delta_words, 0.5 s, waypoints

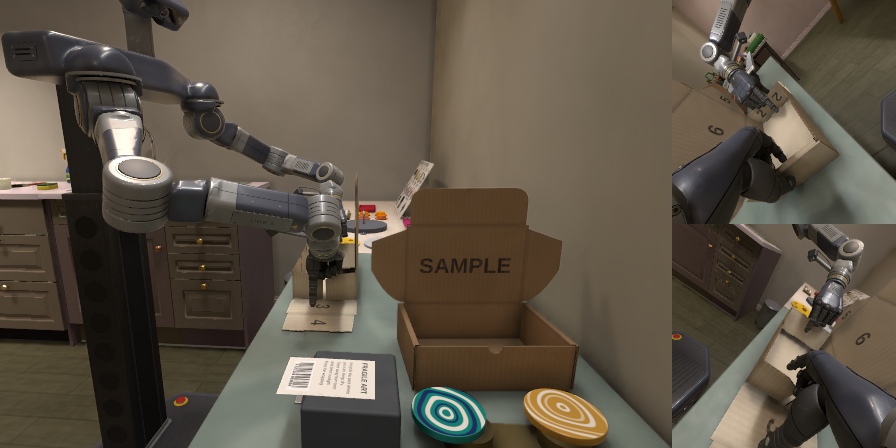R -47 323 806, -8 99 12, 9 -11 99, 71, tips 15 -12 123, 16 106 124, 6 43 74, -10 41 65, -22 39 60. L -15 299 1038, 13 99 -4, 8 3 100, 8, tips 15 -35 125, 15 -72 125, 6 -43 74, -10 -40 66, -21 -39 59. Base. Camera 357, 0 21 98, 100 1 0

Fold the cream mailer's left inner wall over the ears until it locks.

R left 1 down 6 near 1 tipleft 1 open 1t500499500i500500500m501501501r501499502l500500500 L right 1 down 1 tipnear 13 cw 2 tipleft 1 close 8t505460477i507540482m500500495r500500495l501499496 B500499500
